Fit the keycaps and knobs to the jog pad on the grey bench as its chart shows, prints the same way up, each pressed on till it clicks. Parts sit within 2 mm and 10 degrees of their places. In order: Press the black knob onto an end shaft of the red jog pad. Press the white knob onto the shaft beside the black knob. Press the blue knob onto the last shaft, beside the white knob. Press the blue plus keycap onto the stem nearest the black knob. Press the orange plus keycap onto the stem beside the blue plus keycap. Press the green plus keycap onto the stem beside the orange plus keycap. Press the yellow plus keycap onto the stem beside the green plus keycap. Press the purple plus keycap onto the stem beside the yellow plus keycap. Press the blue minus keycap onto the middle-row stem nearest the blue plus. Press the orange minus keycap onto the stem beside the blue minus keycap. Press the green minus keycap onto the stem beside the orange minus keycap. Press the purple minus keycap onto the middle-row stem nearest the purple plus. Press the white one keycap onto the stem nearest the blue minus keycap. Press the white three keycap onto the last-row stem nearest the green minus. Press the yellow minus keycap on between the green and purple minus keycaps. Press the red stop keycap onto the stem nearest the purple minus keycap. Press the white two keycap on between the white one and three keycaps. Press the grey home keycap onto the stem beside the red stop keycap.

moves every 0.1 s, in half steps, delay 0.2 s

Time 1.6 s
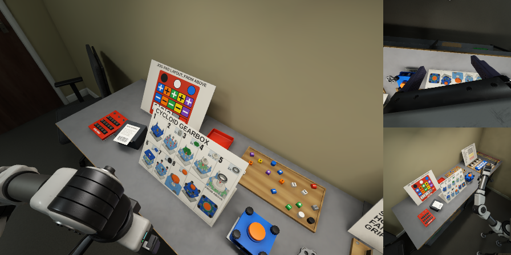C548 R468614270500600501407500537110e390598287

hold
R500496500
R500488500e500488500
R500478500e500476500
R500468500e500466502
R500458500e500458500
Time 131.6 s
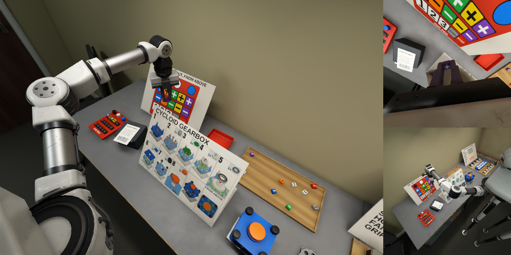C548 R470624408500600499594500533017e409572340

R384526525500462500500
R382534521502466500500
R384538517500468502500
R385546511500472502500
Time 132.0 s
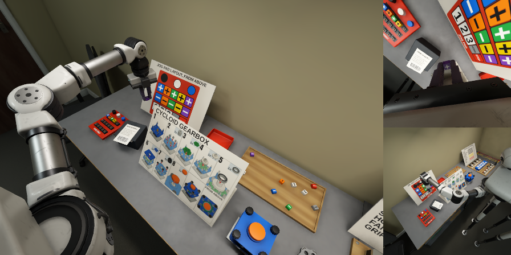C548 R445629414501600500582500558017e399575335

R385552509500476500500
R387562505500478500500
R393570504500482500500
R408578501500488500500
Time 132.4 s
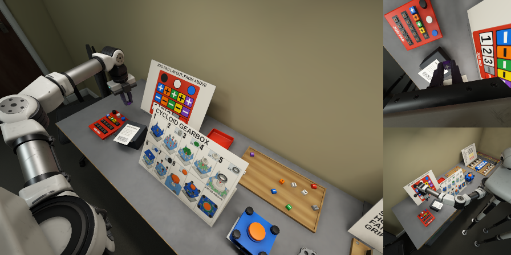C548 R421640416500600499569500572017e390580331

R424582500502492500500
R448578500
R468572499
R486558499500500502500
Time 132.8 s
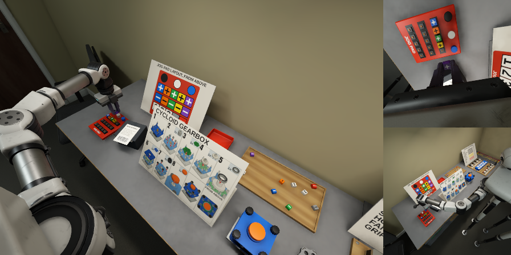C548 R404657416501600500564500576017e384589328

R494544500
R500528500
R500518500
R500508500
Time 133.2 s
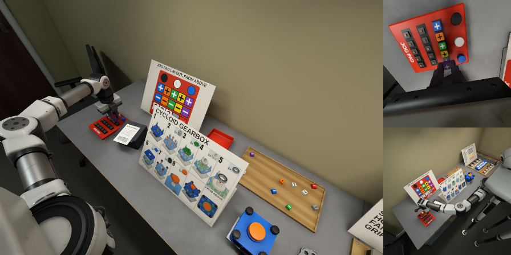C548 R402667416500600500564500576017e384594328

hold
R500500500
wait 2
R500506500
R498512498
R498514498
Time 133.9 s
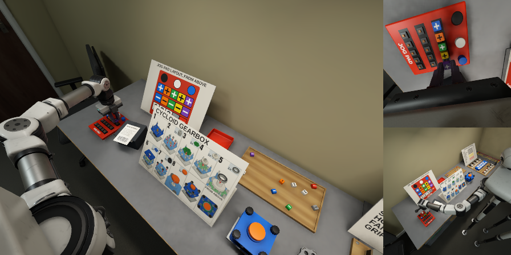C548 R402668416500600500565500576017e384595328

R500514500
R500514500
R500516500
R500520500
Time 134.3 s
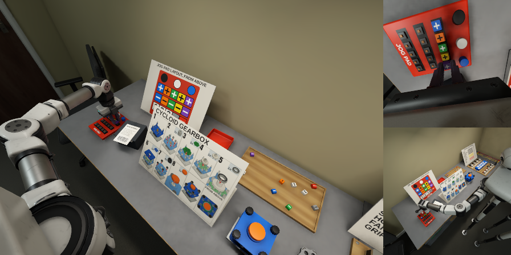C548 R402671416500600500565500576017e384596328

R500524500
hold
hold
R500508500
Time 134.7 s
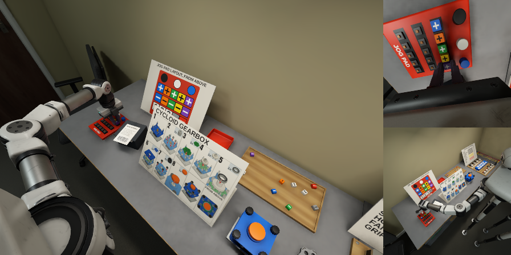C548 R402672416500600500564500576018e384597328

R500496500
R500494500
hold
hold
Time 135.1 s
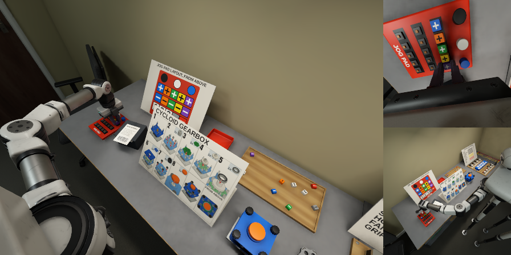C548 R402672416500600500565500576017e384597328

hold
hold
R500496500
R500498500500500500510
R500498500500500500508
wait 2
R500498500
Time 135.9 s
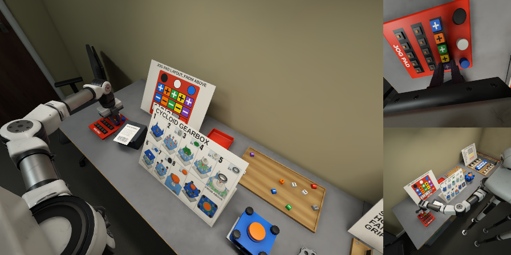C548 R402672416500600500564500576027e384597328

R500474500
R504442500
R516410503500504500500
R533392509500510500500
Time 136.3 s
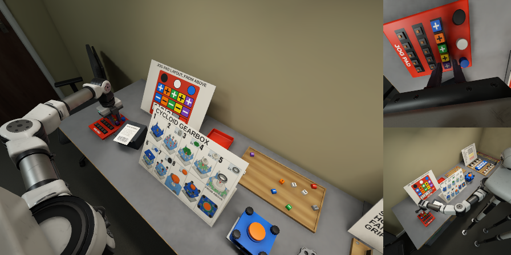C548 R402668416500600500565500576025e384594328

R557394513500522500500
R577408512500534500500
R592426509500546500500
R598442506500552500500
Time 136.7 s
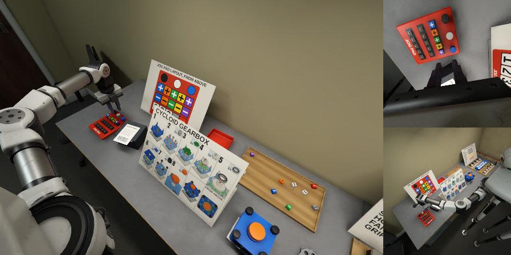C548 R411647418500600500573500569025e389583330

R602456500500554500500
R605462496500554498500
R607468488500554500500
R610474485500552500500
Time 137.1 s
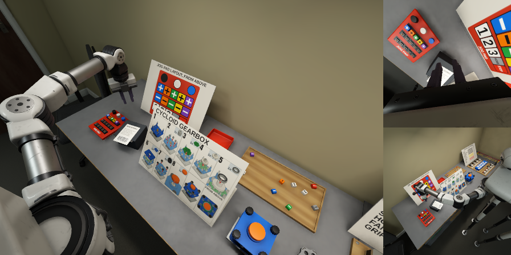C548 R432635418500600500593500537025e397578335

R614480479500550500500
R614484473500548498500
R615486467500546498500
R613490463500544500500
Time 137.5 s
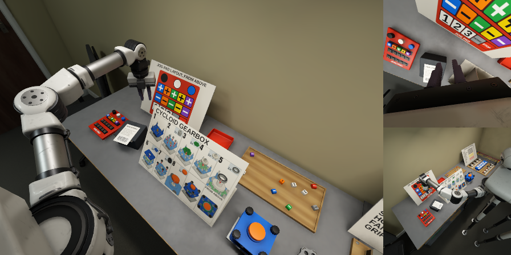C548 R456630415500600500600500500025e406576340

R614494459500542500500
R614498455500542500500
R612500451500542500500
R611502447500540498500
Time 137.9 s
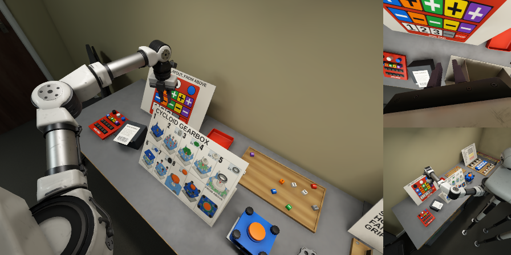C548 R480628406500600500595500468025e415575344

R611504443500538498500e551510518
R611508439500538500500
R609512436500538500500
R606514434500536500500
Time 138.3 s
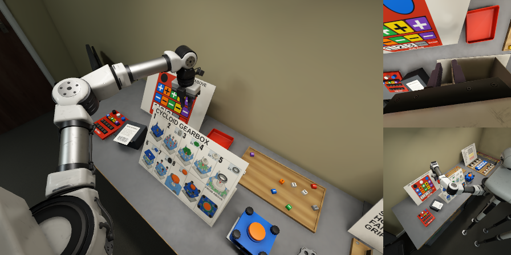C548 R503628394500600500581500442025e427576348

R604514430500534500500
R604516426500534500500
R602518424498534498500
R600520424498534498500
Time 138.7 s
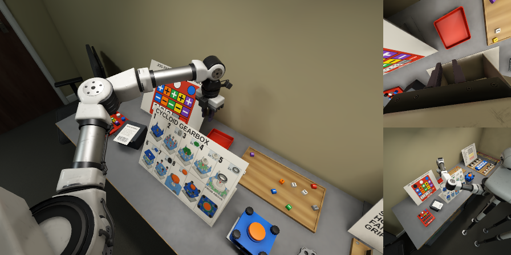C548 R526631380499600500563501422025e442577350

R599522422500532500500
R599524420500530500500
R597524417500528498500
R597526415500528498500
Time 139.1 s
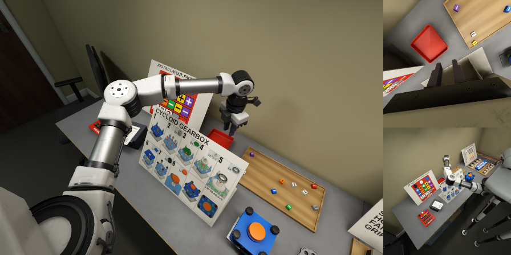C548 R547636363499600500543500410025e459580350

R595528413500526500500
R595530413500522500500
R595532411500520500500
R593532413500516498500
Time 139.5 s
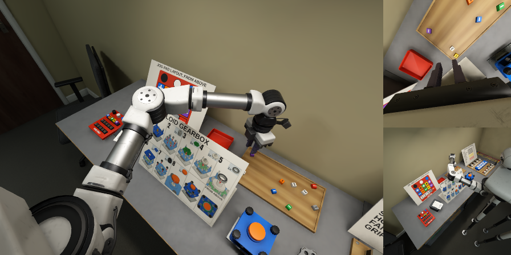C548 R567641345499600500524500403025e479584346

R583534420500512498500
R568534431500508500500
R546532453
R526532474
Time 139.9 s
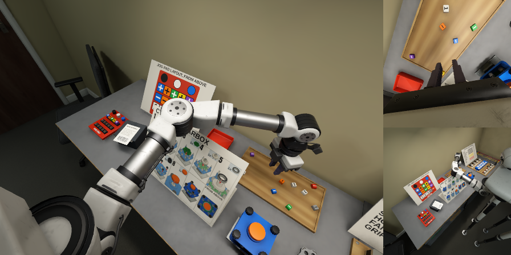C548 R585648328500600500513500401025e497588337

R509526491
R502516498
hold
hold
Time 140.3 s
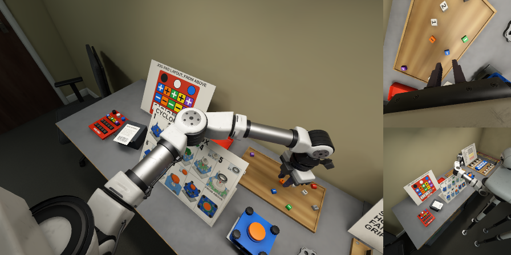C548 R590654322500600500512500401025e501591335

R500500500
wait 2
Re502482496
Re503458490
R500500500e503446486
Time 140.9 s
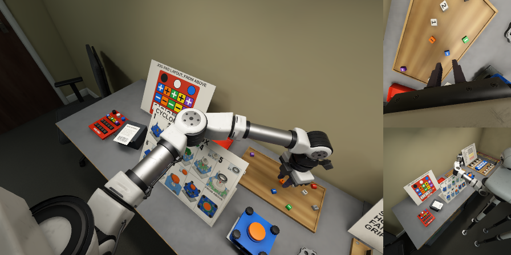C548 R590655322500600500512500401025e501590335

R500500498e505446482
Re506446478
Re506458480
hold
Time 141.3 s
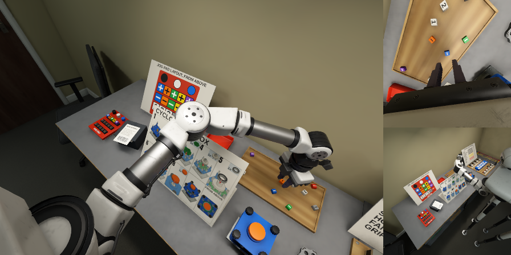C548 R590655322500600500512500401025e502579331

hold
hold
R500520500500502500500
R500542500
